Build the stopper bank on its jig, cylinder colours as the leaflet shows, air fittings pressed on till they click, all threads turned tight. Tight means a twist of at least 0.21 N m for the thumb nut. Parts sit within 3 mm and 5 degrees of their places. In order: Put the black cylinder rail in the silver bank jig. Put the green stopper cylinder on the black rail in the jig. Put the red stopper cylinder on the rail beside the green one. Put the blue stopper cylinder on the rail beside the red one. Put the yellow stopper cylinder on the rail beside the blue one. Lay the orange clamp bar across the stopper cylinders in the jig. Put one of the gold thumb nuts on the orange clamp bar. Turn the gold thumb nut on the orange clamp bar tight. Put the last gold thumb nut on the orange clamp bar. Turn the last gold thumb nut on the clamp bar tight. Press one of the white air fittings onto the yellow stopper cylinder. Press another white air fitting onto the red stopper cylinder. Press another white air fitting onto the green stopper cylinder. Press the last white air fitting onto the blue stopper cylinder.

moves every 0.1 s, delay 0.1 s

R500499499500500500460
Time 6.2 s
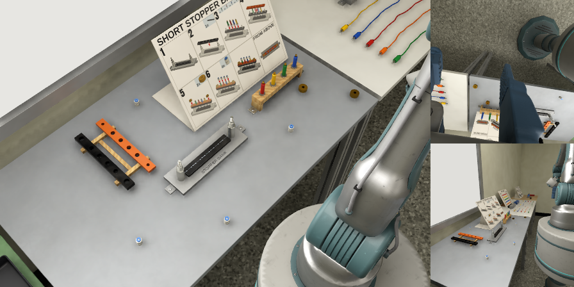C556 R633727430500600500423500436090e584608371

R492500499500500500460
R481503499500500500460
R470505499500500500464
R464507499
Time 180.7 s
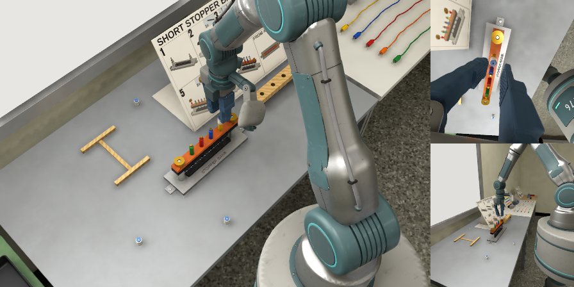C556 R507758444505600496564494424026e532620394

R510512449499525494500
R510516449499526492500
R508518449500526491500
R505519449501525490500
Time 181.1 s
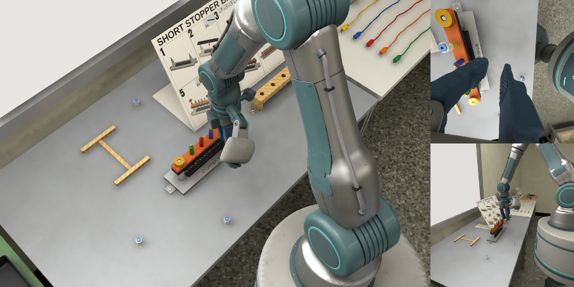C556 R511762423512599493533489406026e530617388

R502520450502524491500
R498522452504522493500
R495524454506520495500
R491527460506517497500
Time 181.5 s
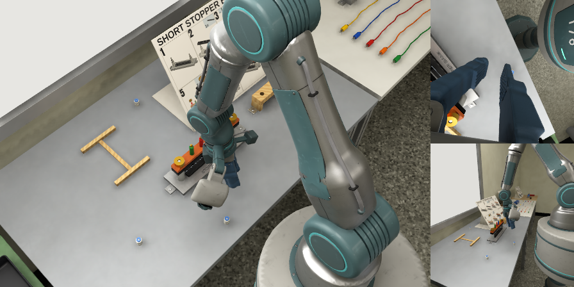C556 R512772402522597491497491400026e519620385

R488527468505514499500
R491523481504509501500
R497516492502505501500
R501508498
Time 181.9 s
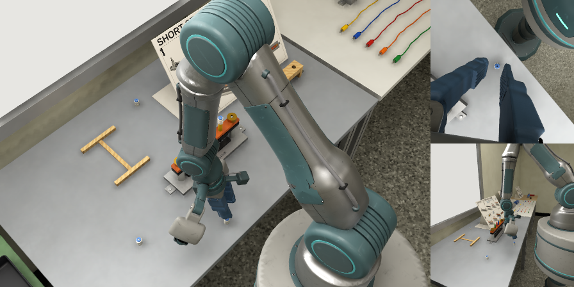C556 R507783389524597495477500403026e505627383

hold
R501499499500500501500
hold
R501499500
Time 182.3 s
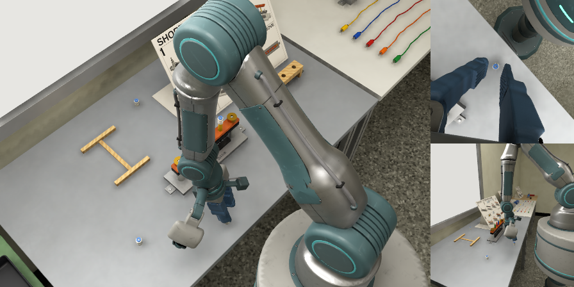C556 R507785388523597494475500403026e503629384

hold
hold
R501499500
R502500501
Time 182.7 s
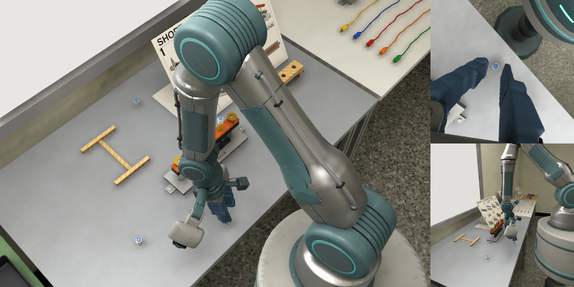C556 R507785388523597494475500403026e503629384

hold
hold
hold
R503504500
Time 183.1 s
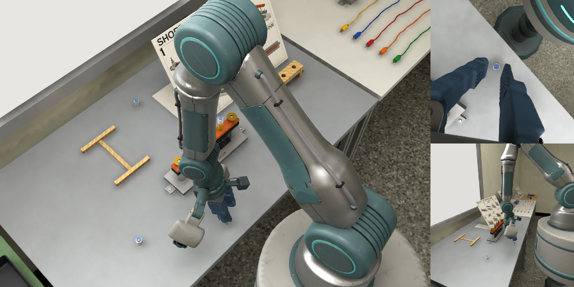C556 R507785389523597494475500403026e503629384

R506510501
R507517500
R507519498
R506517498
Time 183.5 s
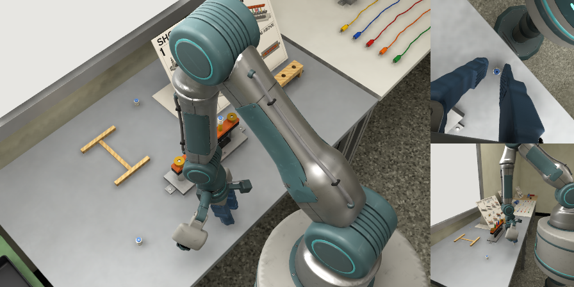C556 R509791389523597494475500403026e501633387

R505512499
R503508500
R503504501
R502501501
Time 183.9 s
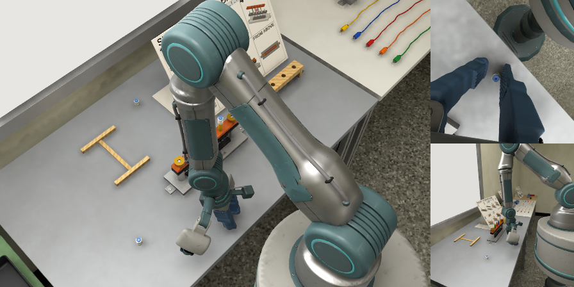C556 R511796389523597494475501403026e497639391

hold
hold
R501499499500500500474
hold
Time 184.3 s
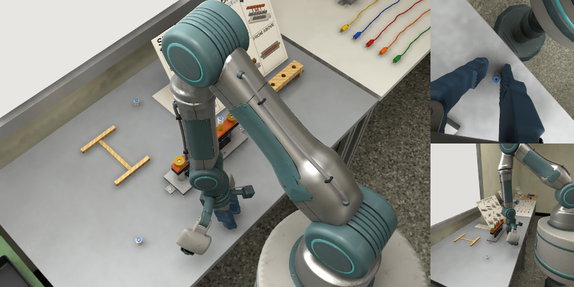C556 R511796389523597495475501403026e497639391

hold
hold
hold
hold
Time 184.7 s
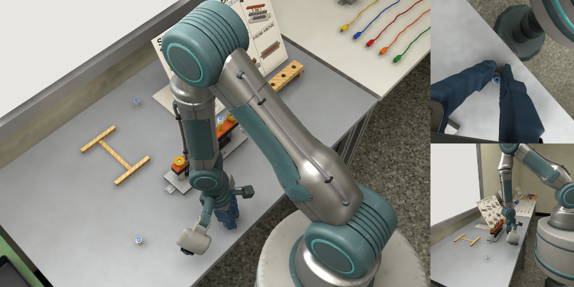C556 R511796389523597494475501403013e497639391

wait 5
R502500499
hold
hold
hold
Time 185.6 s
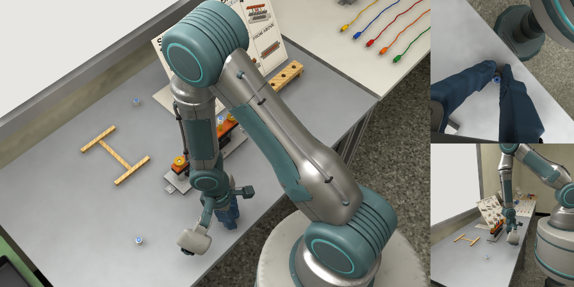C556 R511796389523597495475500403013e497639391

R500494500
R499487501500498499500
R499477502501494497500
R500470507501490494500
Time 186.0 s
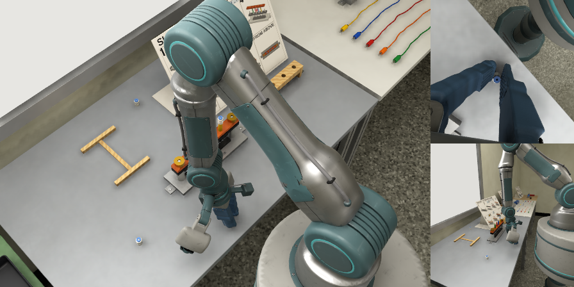C556 R510793390524597495477501403013e499637390

R499464519500485493500
R498462531499480494500
R493464540498476497500
R487468544497474500500
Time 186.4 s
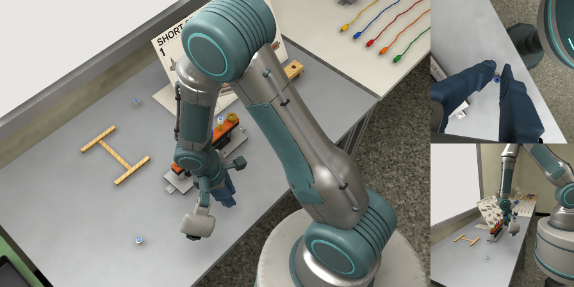C556 R509778399532595501502501400013e506627383

R483471545495473499500
R482473545493472497500
R480476546491473496500
R478479545490475496500
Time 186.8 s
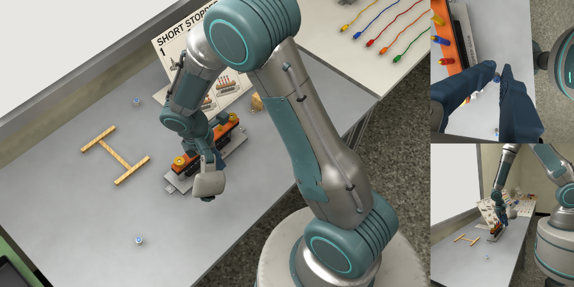C556 R502766418532595505541491409013e514622384

R479483543491478497500
R482488539492482498500
R488495528494488499500
R495502516497493500500
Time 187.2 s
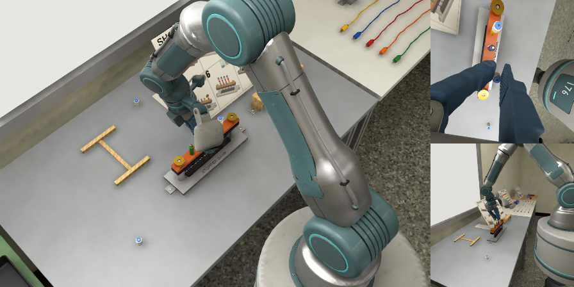C556 R494760435534594501565477428013e513626390

R499503506
hold
hold
hold
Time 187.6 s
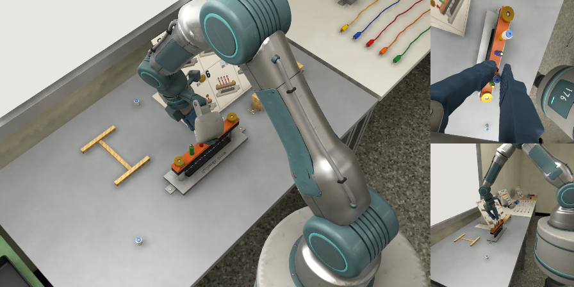C556 R493761438534594501568476431013e512628393

hold
R500499500
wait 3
R503500501499500500500
R505502502
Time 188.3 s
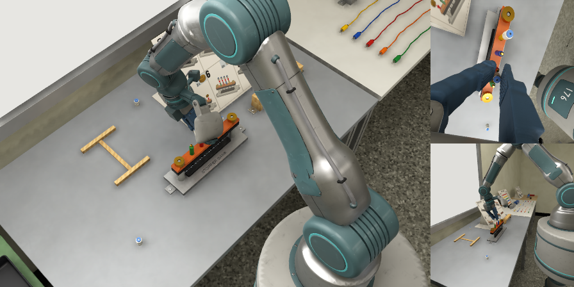C556 R493761438534594501568476431013e512628393

R505505502
R503506501500500499500
R502504500
R501502499
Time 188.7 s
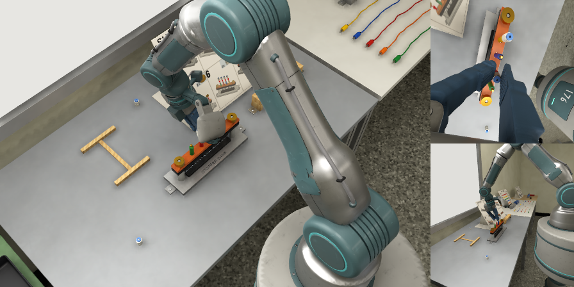C556 R494763439535594500568475431013e512630395

R502501498
R502500498
R502499498501500501500
R502500498502500502500
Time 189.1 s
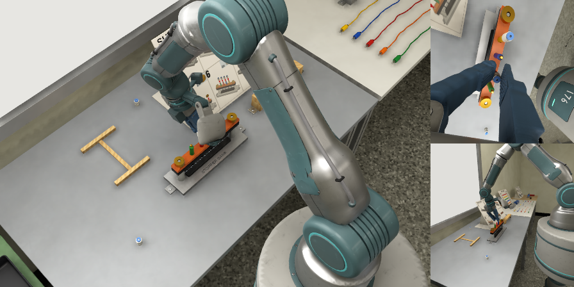C556 R494764439535594500568474431013e512630395

R502500498505500505500
R501501498508500508500
R501501498508500509500
R502501499506500508500
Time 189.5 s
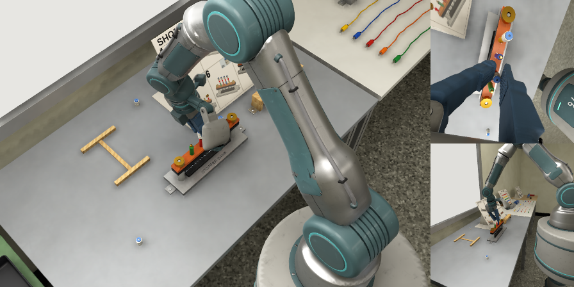C556 R495764438528596507569484429013e514627392

R501501500504500505500
R500502499502500502500
hold
hold
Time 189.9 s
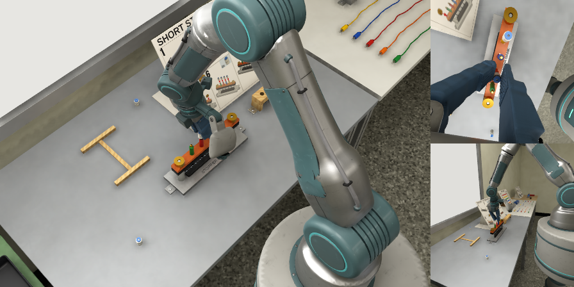C556 R495765439521597513570495429013e517624390

R501501499500500500500
hold
hold
R500499501496500495500
R500497501491500490500
